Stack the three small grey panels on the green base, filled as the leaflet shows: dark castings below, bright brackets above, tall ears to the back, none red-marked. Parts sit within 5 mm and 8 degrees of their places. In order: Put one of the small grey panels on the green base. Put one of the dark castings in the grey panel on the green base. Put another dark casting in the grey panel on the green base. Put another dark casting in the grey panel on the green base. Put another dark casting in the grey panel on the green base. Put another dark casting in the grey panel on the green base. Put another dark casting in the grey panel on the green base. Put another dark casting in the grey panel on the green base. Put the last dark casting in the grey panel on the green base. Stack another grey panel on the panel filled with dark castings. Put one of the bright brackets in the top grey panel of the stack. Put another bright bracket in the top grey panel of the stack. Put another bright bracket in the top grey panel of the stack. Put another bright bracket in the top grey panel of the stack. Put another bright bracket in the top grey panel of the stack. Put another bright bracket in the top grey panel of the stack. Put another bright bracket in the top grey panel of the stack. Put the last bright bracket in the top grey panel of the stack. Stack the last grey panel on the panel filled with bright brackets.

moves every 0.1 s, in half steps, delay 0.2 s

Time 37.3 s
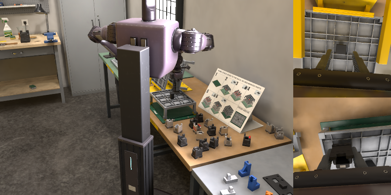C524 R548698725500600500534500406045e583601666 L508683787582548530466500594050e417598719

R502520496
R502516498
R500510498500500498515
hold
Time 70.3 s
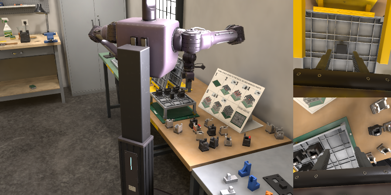C524 R565683676500600501502501400060e620586631 L508683787582548530466500594050e417597719

R531532398500524500500
R533534400500522500500
R533536400500522500500
R529536400500524500500
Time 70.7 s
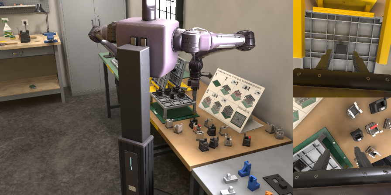C524 R571688657500600500485500401060e625589616 L508683787582548530466500594050e417597719

R527534400500524500500
R525532399500524500500e483502369
R525532399500524500500
R523530397500522500500
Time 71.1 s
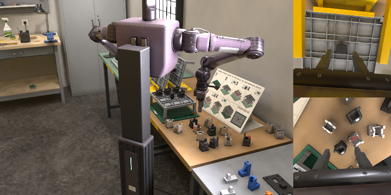C524 R577696635500600500468500405060e626592590 L508683787582548530466500594050e417597719

R523530399500522500500
R525530399500524500500e454460413
R523528399500524500500e458452439
R522526405500522500500e467454456
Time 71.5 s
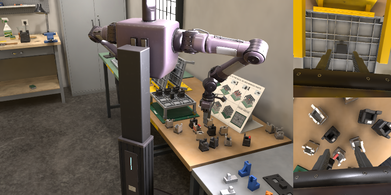C524 R583704610500600500450500414060e614585558 L508683787582549530466500594050e417598719

R520524417502520500500e479466479
R514518437502514500500e490478493
R509512457500508500500e496488498
R503506480e500496500
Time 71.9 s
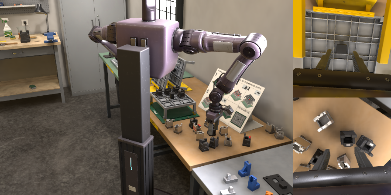C524 R587710593500600500437500422060e610578552 L508683787582548530466500594050e417598719

R499502492500502500500
hold
hold
hold
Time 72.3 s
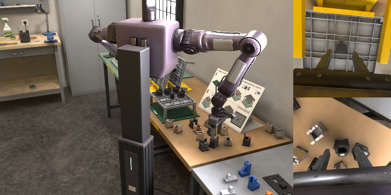C524 R589711587500600500434500425060e609576552 L508683787582549530466500594050e417598719

hold
hold
R498500500
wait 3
R498520498
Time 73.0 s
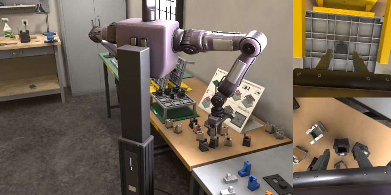C524 R588711587500600500434500425060e609576552 L508683787582549530466500594050e417598719

R498538500
R500540500500498500500
R498532498
R498518498
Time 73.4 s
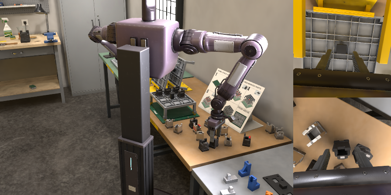C524 R588718588500600500435500424060e613582556 L508683787582549530466500594050e417598719

hold
hold
R498498498500500498472
hold
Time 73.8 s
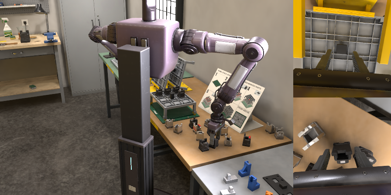C524 R588720587500600500435500424060e615584558 L508683787582549530466500594050e417598719

hold
hold
hold
hold
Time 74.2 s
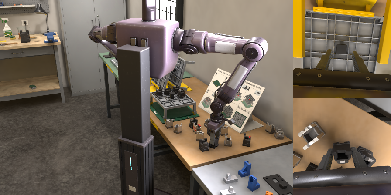C524 R588720588500600500435500424043e615584558 L508683787582549530466500594050e417598719

R498496498
R498480498500498500500
R498458504500496500500
R498442526500490500500e481464479
R496436552500482500500
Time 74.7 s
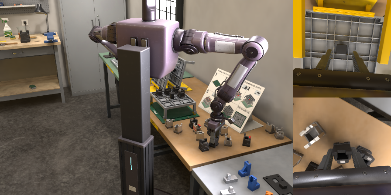C524 R588717587500600500436500423043e614583557 L508683787582549530466500594050e417598719

R495444576500478500500
R496454592502478500500
R495460598500478500500
R493464598500478500500
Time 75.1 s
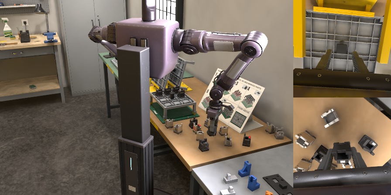C524 R588704603500600500448500414043e612579555 L508683787582549530466500594050e417598719

R485468597500476500500
R473468596500476500500
R464470594500478500500
R454474591500478500500
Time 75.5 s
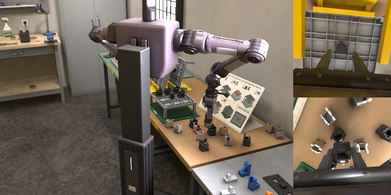C524 R586698622500600500462500407043e618588565 L508683787582549530466500594050e417598719

R444478584500478500500e519548628
R436480580502478500500e507536637
R429482575502476500500e496518646
R423484571500476500500e483502655
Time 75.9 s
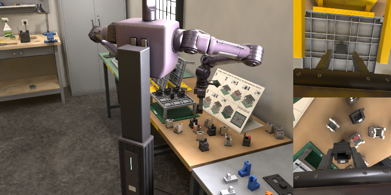C524 R575693642500600500478500402043e625600589 L508683787582549530466500594050e417597719

R423486571500478500500e471480654
R421486569500478502500e458460647
R423486571502476502500e443450636
R425488571502476500500e431448624
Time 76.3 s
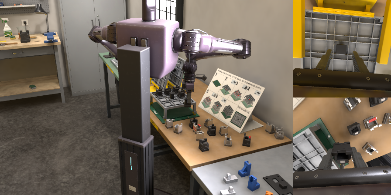C524 R557689661500600500498500400043e619598630 L508683787582549530466500594050e417597719

R427488571500478500500e429466601
R429488573500478500500e428486581
R433490576502476502500e429498565
R435494576502478502500e428502557
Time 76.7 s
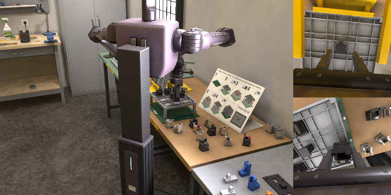C524 R541688677501600499516499401043e603591654 L508683787582548530466500594050e417597719

R439504570502480502500e426504551
R446514560502482502500
R465520540502488500500
R485522517502494500500
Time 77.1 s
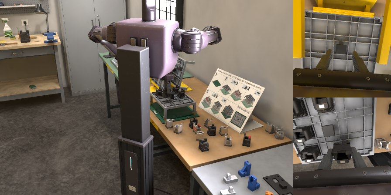C524 R528689692500600500530500404043e592591663 L508683787582549530466500594050e417597719

R498514502
hold
R502496496500500500500
hold
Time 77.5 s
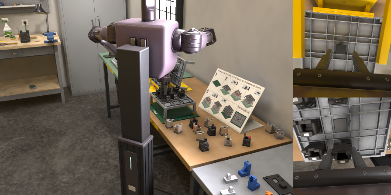C524 R525693696500600501534500406043e585594666 L508683787582549530466500594050e417597719

R500498498
R502510498
R502520496
R502520496
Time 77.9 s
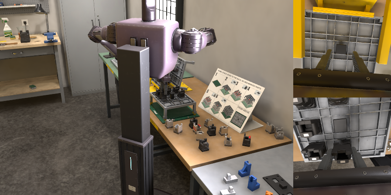C524 R525694696501600500534500406043e585594666 L508683787582548530466500594050e417597719

R502516496500500500516
hold
hold
hold
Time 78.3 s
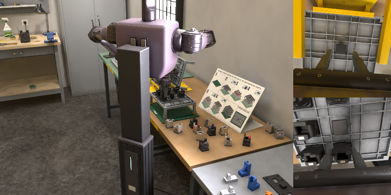C524 R525697696501600500534500406043e584596666 L508683787582549530466500594050e417597719

hold
hold
R502496496
R500478496
R500456496
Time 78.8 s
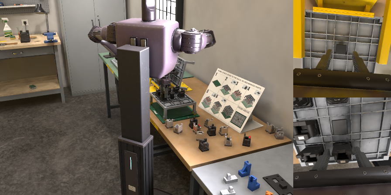C524 R525697696501600500534500406059e585596666 L508683787582548530466500594050e417597719

R502432496500494500500
R509418491500488500500e518436495
R530432466500478500500e535428484
R554458440500470500500e556442466
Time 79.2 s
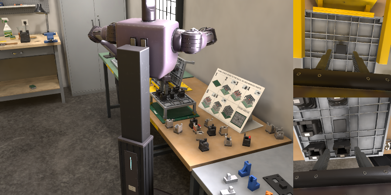C524 R525689696500600500535500406059e586592666 L508683787582548530466500594050e417597719

R573488429500468500500
R579512427500468500500
R579522431498468502500
R577526433498468500500e565512434
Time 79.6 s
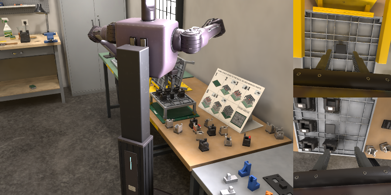C524 R538680684500600501556500417059e601579656 L508683787582548530466500594050e417597719

R577528435500468500500
R577530433500468500500
R575530431500468500500 L500494498500500500500
R571532427500466500500
